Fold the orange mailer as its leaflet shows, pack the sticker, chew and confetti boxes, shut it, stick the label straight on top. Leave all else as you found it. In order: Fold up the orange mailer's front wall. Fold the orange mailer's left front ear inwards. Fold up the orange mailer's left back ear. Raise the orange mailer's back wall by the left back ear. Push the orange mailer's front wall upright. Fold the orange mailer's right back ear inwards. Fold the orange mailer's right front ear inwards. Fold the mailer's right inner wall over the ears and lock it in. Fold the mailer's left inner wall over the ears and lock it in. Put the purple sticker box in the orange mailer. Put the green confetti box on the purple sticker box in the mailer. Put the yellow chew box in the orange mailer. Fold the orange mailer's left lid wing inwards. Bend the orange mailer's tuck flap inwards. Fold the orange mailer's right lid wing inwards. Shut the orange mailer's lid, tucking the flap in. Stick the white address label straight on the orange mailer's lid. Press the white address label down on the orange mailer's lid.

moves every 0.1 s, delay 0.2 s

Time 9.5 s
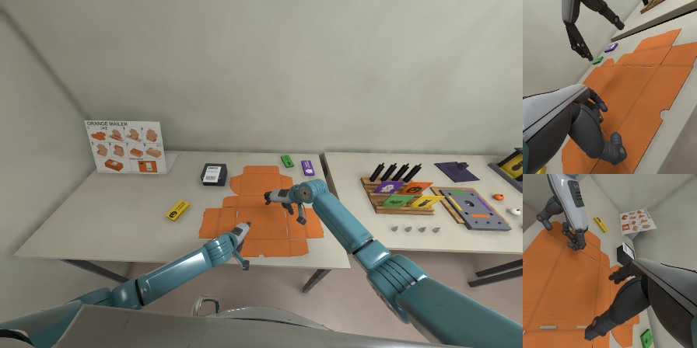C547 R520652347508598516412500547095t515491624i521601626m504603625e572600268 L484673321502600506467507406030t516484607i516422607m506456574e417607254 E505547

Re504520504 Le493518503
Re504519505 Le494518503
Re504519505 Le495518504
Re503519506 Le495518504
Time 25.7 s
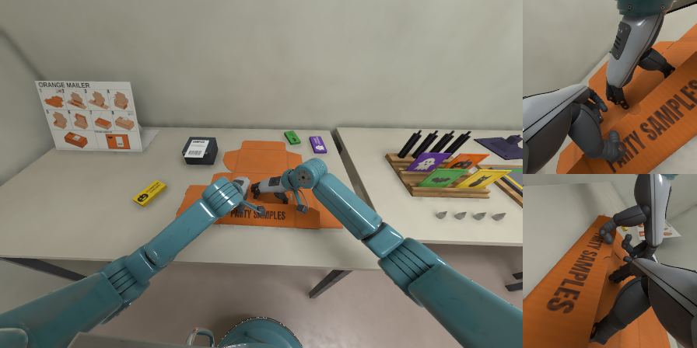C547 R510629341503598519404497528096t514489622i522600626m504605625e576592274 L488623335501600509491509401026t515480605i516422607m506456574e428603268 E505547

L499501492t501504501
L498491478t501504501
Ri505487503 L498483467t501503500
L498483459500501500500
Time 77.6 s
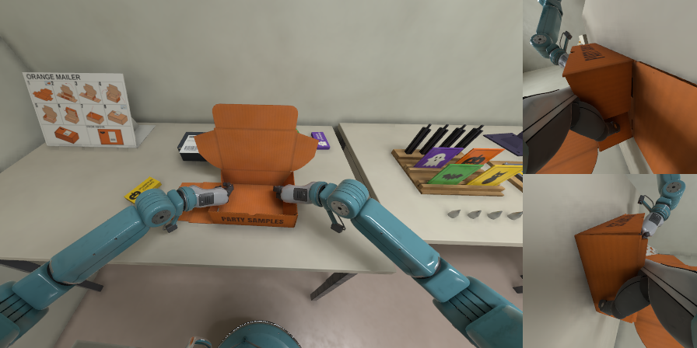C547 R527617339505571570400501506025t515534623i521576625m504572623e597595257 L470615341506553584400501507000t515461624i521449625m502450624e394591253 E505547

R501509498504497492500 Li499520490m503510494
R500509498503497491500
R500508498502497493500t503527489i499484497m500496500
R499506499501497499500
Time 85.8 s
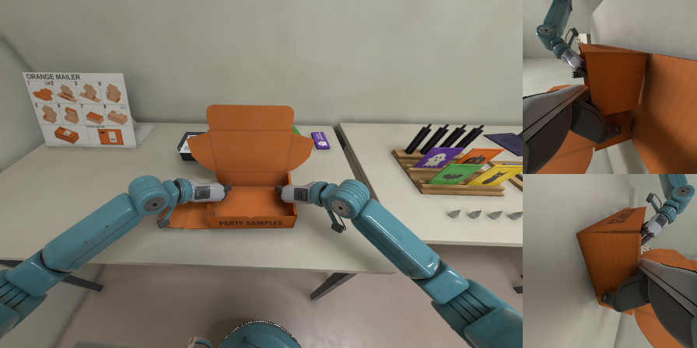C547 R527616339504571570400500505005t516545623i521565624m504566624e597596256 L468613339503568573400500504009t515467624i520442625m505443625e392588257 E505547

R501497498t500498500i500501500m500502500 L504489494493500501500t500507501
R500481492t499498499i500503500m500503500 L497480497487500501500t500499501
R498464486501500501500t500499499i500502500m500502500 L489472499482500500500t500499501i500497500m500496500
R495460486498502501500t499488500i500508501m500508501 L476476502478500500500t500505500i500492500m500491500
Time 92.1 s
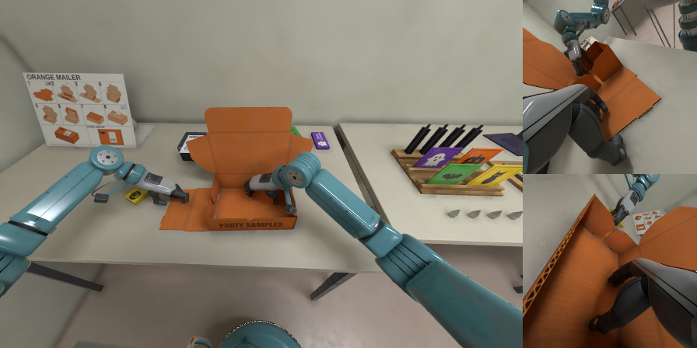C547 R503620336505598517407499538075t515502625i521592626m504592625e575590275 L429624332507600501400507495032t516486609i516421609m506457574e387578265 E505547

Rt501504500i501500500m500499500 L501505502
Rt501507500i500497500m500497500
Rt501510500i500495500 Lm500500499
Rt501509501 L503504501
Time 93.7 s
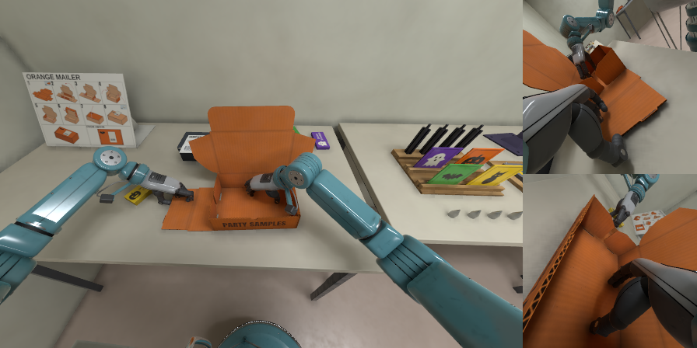C547 R504620336505598518408498538075t512499624i519588625m504591625e575591275 L434621332514599501401514495032t517486608i516421608m506457574e388579265 E505547

L524478501500500500500
Rt503504501i502503501 L528484501499500503500
L530492501499501504500
L525499501499501503500
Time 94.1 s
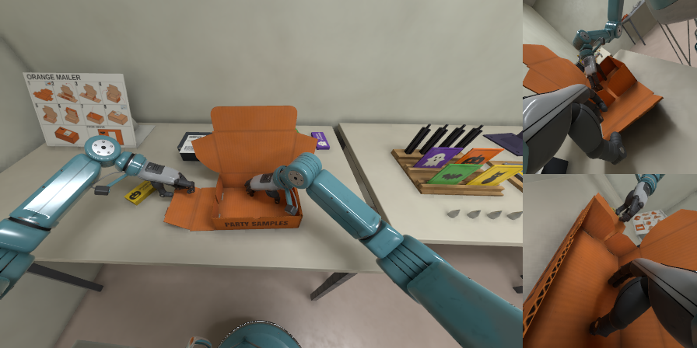C547 R504620336505598518408498538076t512499624i519589625m504591625e575591275 L440610332518598502402518495029t516483607i516421608m506457574e388578267 E505547

Rt503506501i502501500m500499500 L514504501
Rt504509501i502498500m500498500 L492507501499498500500t500502501
Rt504512501i502497501 L468508502499494502500t500504501
Rt504511501 L460504502498491502500t500504501
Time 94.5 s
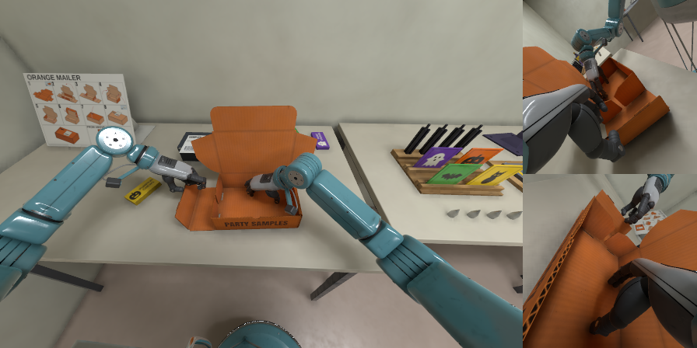C547 R504620336505598518408498538076t512499624i519589625m504591625e575591275 L448606332513599502401513495026t515480605i516421608m506457574e391577271 E505547

Rt503509501i502499501 L466496502498490500500t501503501
Rt503506500i502500500m500501500 L473491501498488499500
Rt503504500i502501500 L475488502498485499500
Rt503503500 L474486502497483499500
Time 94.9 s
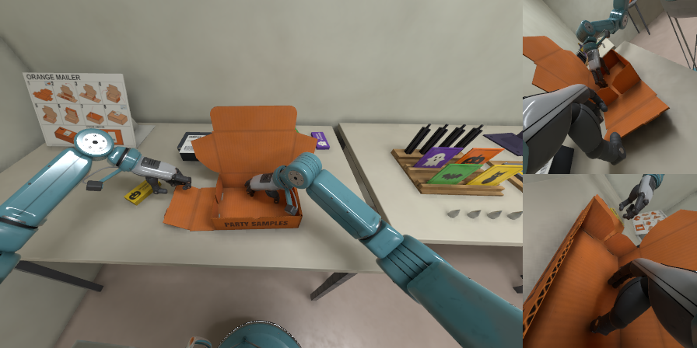C547 R504620336505598518408498538073t512501624i519588626m504590625e575591275 L434607332511599501402511483030t515484607i516421608m506457574e385574265 E505547

Rt503502501i502502500 L474486501497483499500
Rm500501500 L475486501498484499500
L477487501498485499500
Rt503501500 L483491501498489499500
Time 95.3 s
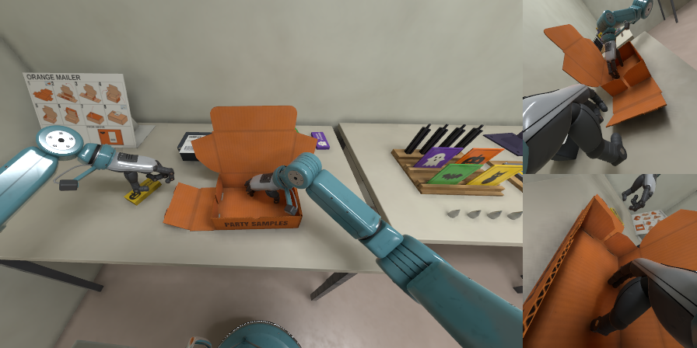C547 R503620336505598518408498538073t512502624i519588625m504590625e575591275 L423601332513599501409512460031t516485607i516421608m506457574e378569258 E505547

Ri502503500 L493497501499495499500
L499501502
hold
hold
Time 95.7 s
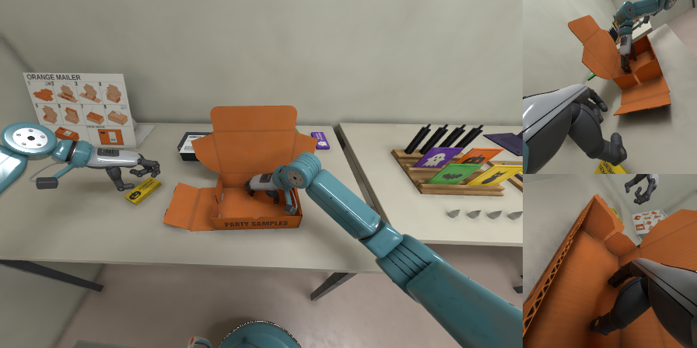C547 R503620336505598517408498538073t512502624i519588625m504591625e575591275 L416597332514599501417512446031t516485607i516421608m506457574e374564253 E505547

hold
hold
L499502501
hold
L499502501
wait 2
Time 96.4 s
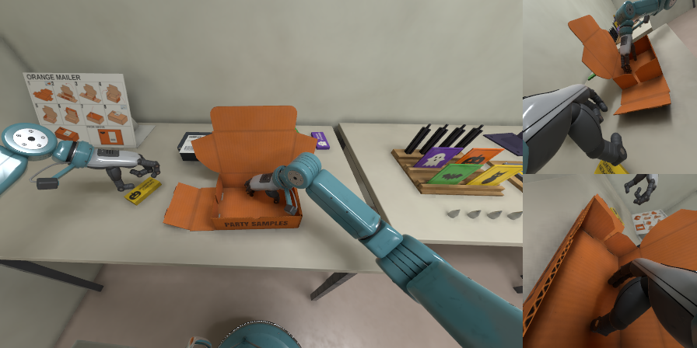C547 R503620336505598517408498538073t512502624i519588625m504591625e575591275 L416597332514599501417512446031t516485607i516421608m506457574e375564253 E505547

hold
Lt501502504i500497506m500500505
Lt502509513i501488515m499495524
Lt499518516i502479516m498472544
Lt500522511i504481509m498449544
Lt498518503i505491502m499444525
Lt499508499i503495499m500468506
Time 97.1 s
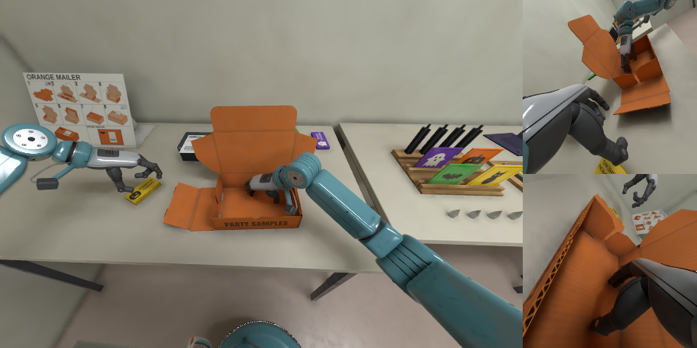C547 R503620336505598517408498538073t512502624i519589625m504591625e575591275 L416597332514599501417512446050t517494620i516407623m505451601e375564253 E505547

Lt499504499m500483499
hold
hold
hold
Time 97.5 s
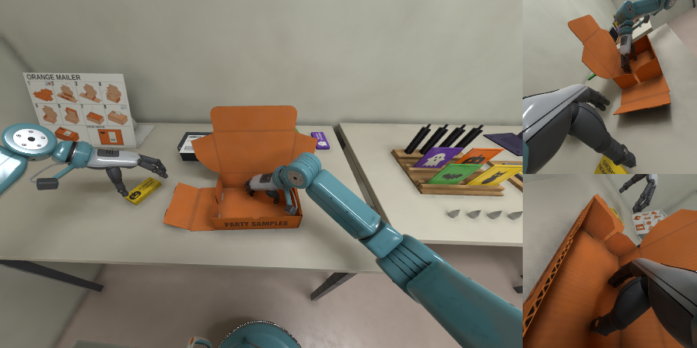C547 R503620336505598517408498538073t512502624i519589625m504591625e575591275 L416597332514599501417512446096t515511623i521395624m504398625e375564253 E505547

L502508501497493496500t500499500i500503501m500501500
L503515502495487492500t500493501i500511501m500507500
L504518502495484490500t500488501i500516501m500512500
L504518501495484490500t500485501i500513500m500512500e498505486
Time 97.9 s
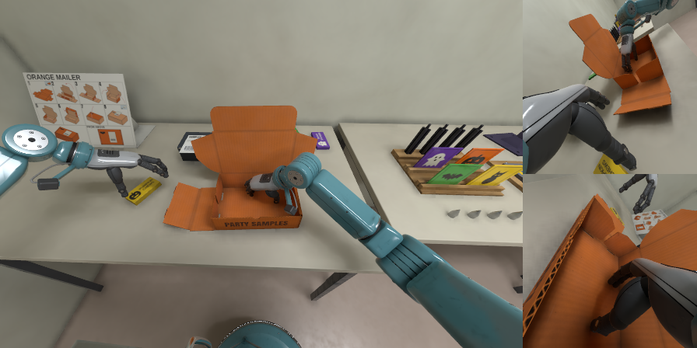C547 R503620336505598517408498538073t512502624i519589625m504591625e575591275 L416598332516599500419513443096t515512623i521395624m504394625e374565252 E505547

L504519501495484490500t500486500i500512500m500512500e499505487
L503518502496484490500t500487500i500513500m500512500
L504518501496485490500t500486500i500513500m500512500
L505519501495485490500t500487500i500512500m500512500
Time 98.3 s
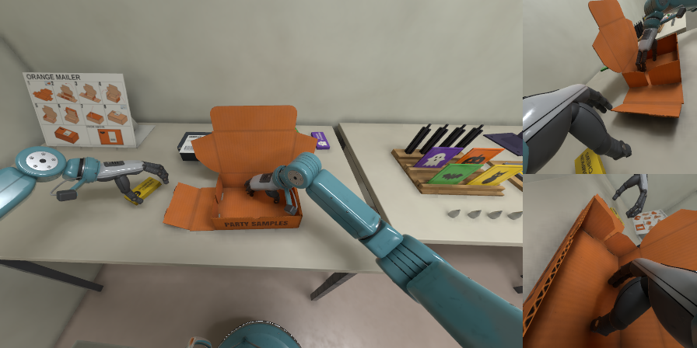C547 R503620336505598517408498538073t512502624i519588625m504591625e575591275 L418604332529596498435518426075t516498624i521411625m504406625e374567247 E505547

L508520501495485491500t500489500i500511500m500512500
L512520500495486492500t500491500i500505500m500512500
L519519500495489494500t500499500i501500500m500501500
L526517501496492497500t500494499i500506499m500502499
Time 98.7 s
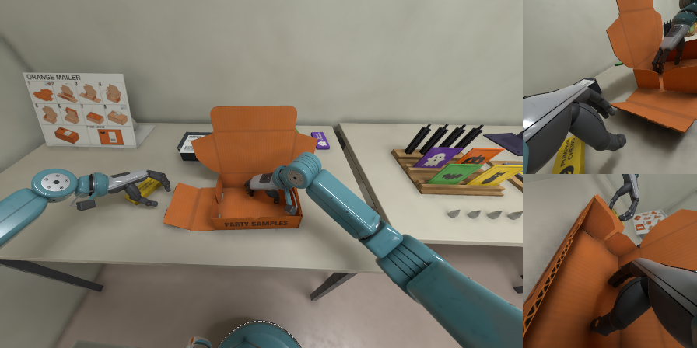C547 R503620336505598517408498538073t512502624i519589625m504591625e575591275 L422613332545590501459521411040t515481624i521429625m504424625e375572242 E505547

L530510502497495499500t499500500i500502500m500503500
L530504502t500497500
L524497502501501501500i500501500m501500500
L517490502502504503500t501487497i500508498m500503499
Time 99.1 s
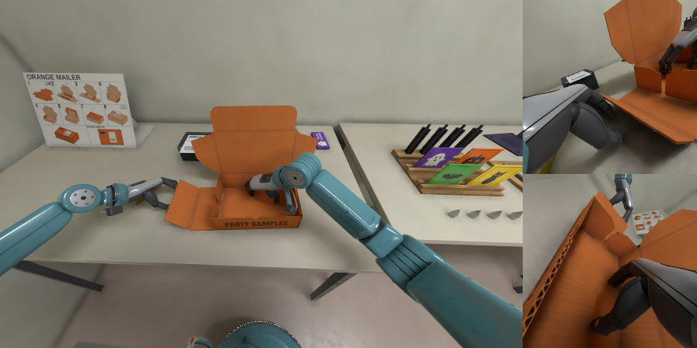C547 R503620336505598517408498538073t512502624i519589625m504591625e575591275 L432619332550587501472517405029t515475624i521434625m504429625e377575242 E505547

L513484502503507505500t502478494i500514496m500506498
L512480502504509507500t500502501i500496501m500501501
L513478502505512509500i501489503m500499501
L514478503506514510500t499514503i501485503m500496501
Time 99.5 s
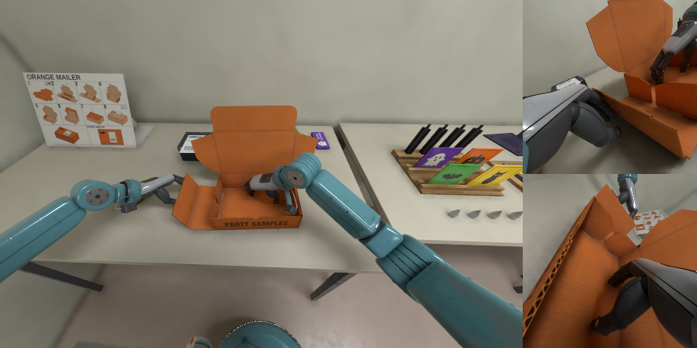C547 R503620336505598517408498538073t512501624i519588625m504591625e575591275 L440615333546589501467518407012t516464622i521441623m504433624e378576246 E505547

L515481503506515511500t499508501i501487501m500497500
L516484502506514512500t500502500i501490501m500499500
L517485501506514512500t500506500i501486500m500495500
L517487501506514511500t500502500i500491500m500498500
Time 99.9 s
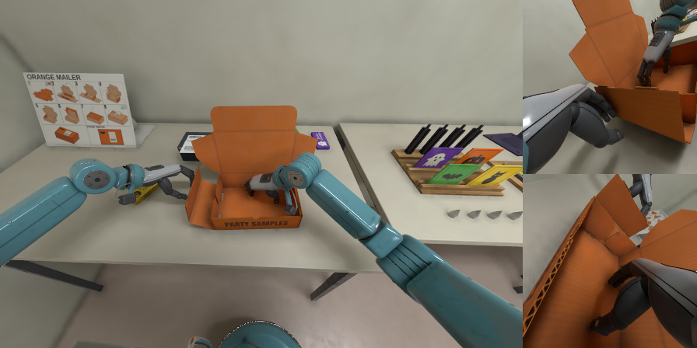C547 R504620336505598518408498538073t512501624i519588625m504591625e575591275 L445606333533594502447520417028t515475624i521432625m504431625e379573253 E505547

L518488501506514511500t500507500i500487500m500493500
L519488501506514511500t500503500i500493500m500497500
L520489501507514511500t500508500i500489500m500493500
L521491502507515511500t500504500i500495500m500497500
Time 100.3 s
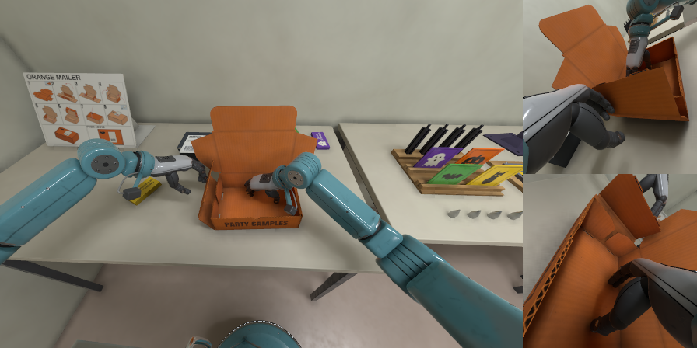C547 R503620336505598517408498538073t512501624i519588625m504591625e575591275 L451601333518598505431517430038t515478624i521423625m504428625e382573261 E505547

L521494503506515510500t500508500i500491499m500493500
L520497504506515509500t500504500i501496499m500497500
L518501504506516507500t500508500i501492499m500492500
L517505505505517506500t500503500i501496500m500497500
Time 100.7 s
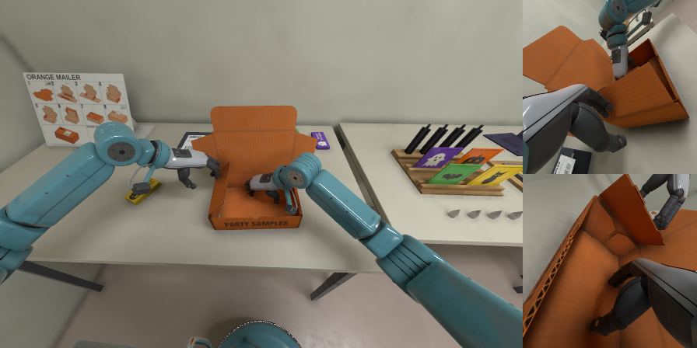C547 R503620336505598518408498538073t512502624i519588625m504591625e575591275 L460596334502599514414509450054t515486624i521414625m504421625e388574271 E505547

L514511506504518505500t500507500i500491500m500493500
L511517507503518505500t500503500i500496500m500497500
L508523507502517503500i500498500m500498500
L505528507501516502500t500497500i500502500m500503500
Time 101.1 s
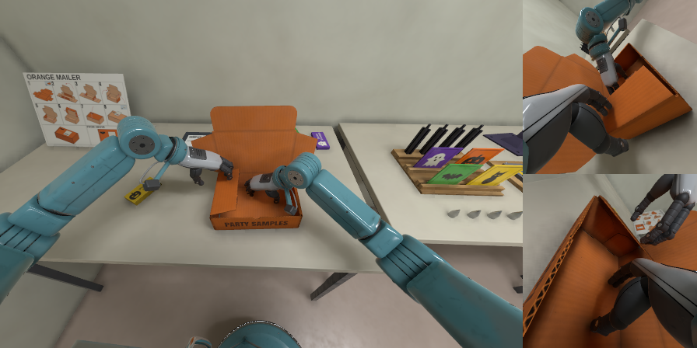C547 R503620336505598518408498538073t512502624i519589625m504591625e575591275 L467597336497598522403503474066t515492625i521408625m504414625e394574278 E505547

L501530504500511501500t500495500i500510501m500505500
L498529502t500493500i500514501m500507500
L496525500500501500500t500489500i500513500m500503500
L496520498t500490500i500497500m500498500
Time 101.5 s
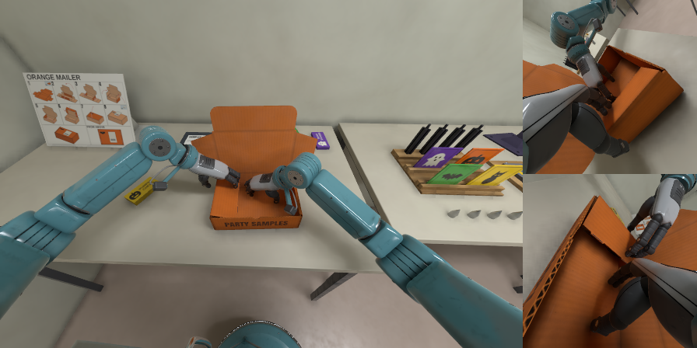C547 R503620336505598517408498538073t512502624i519589625m504591625e575591275 L470607338499597525400500496065t515492625i521409625m504415625e398577279 E505547

L496514498t500490500
L496510499t500498500
L495506501t500497500
L496504501t500497500
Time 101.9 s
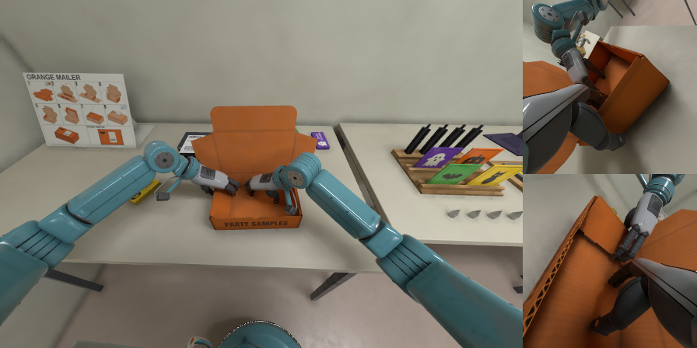C547 R503620336505598517408498538073t512502624i519589625m504591625e575591275 L468615337500597525400501497051t515482625i521415626m504416625e397580276 E505547

L498503501
L499502502t500497500
Lt500497500
Lt500497500
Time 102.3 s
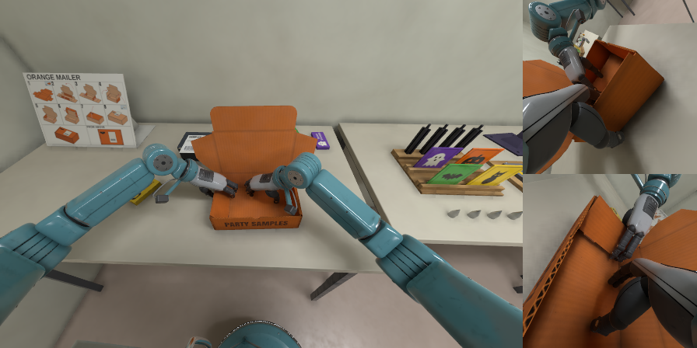C547 R503620336505598517408498538073t512502624i519589625m504591625e575591275 L467617337500597525400501497049t515477625i521411626m504414625e397580275 E505547

Lt500497500
Lt500497500
Lt500497500
L499502501502500501500t500497500
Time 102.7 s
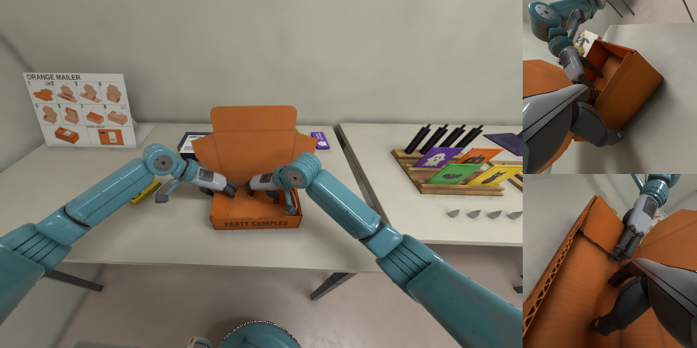C547 R503620336505598517408498538073t512502624i519589625m504591625e575591275 L467617337500597525400500497046t515473625i521411626m504414625e397580275 E505547

L499502500508500501500t500497500
L499502499514500501500t500497500
L500502498518500500500
L500502498519500500500t500498500i501500500
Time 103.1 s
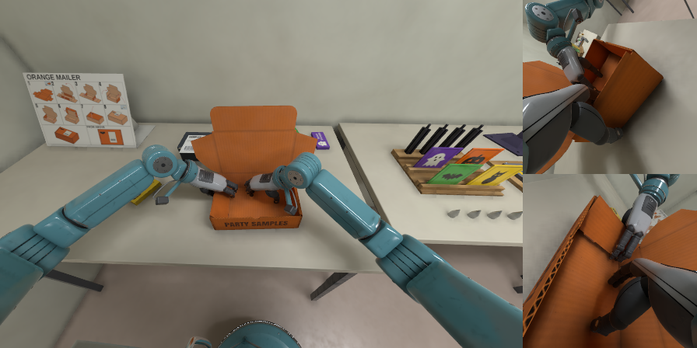C547 R503620336505598517408498538073t512502624i519589625m504591625e575591275 L467617337499595530400500497042t515470625i521411626m504414625e395580274 E505547

L500503499519500500500t500498500i501500500
L500504499519500501500t500497500i500501500
L500506498519500501500i499500500
L500507498517500500500t499497500
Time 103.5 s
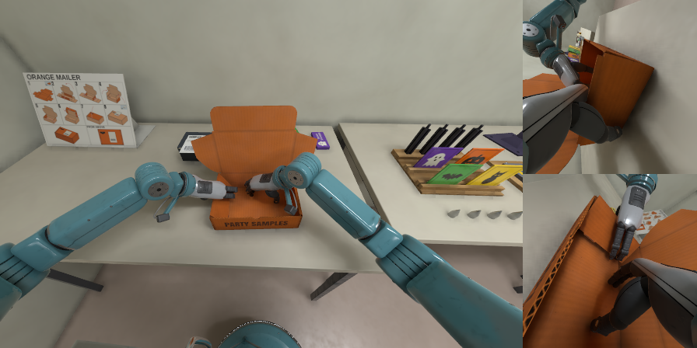C547 R503620336505598517408498538073t512502624i519589625m504591625e575591275 L467617337499584555400500497040t516467625i522410625m504414625e391582265 E505547

L499508498510500501500t499497500
L498511498505501501500t500494498i500506501m500503500
Lt501483493i500514500m500507499
Lt503474487i500521499m500510498
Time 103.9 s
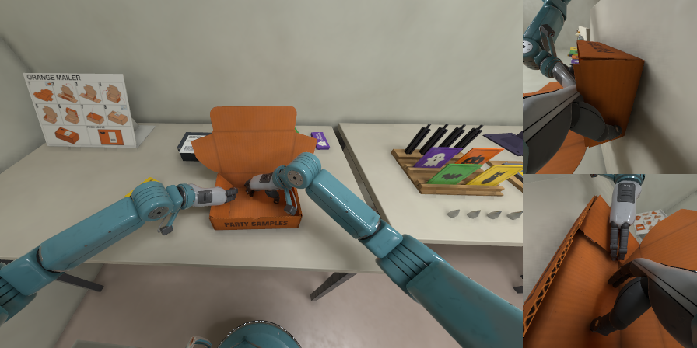C547 R503620336505598517408498538073t512502624i519589625m504591625e575591275 L467616337498570571400501497039t515465625i521409625m504414625e389585259 E505547

Lt503474487i500519498
Lt503472488i500517498m500507499
hold
Lt503473488
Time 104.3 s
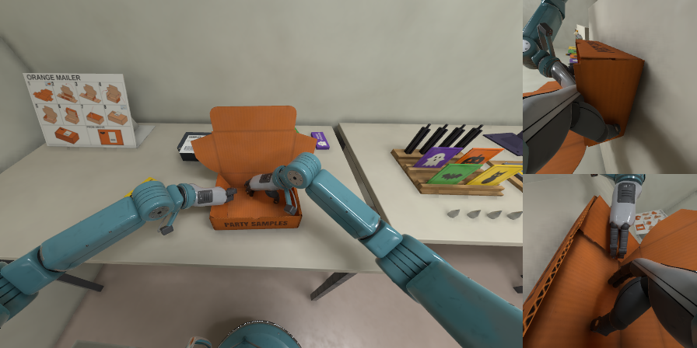C547 R503620336505598517408498538073t512502624i519589625m504591625e575591275 L467616337497571571400499496028t515463624i521418626m504422624e390585259 E505547

L499511498504503501500i499514498
L499511498504503505500
L499511498504503508500
L499511498504503509500
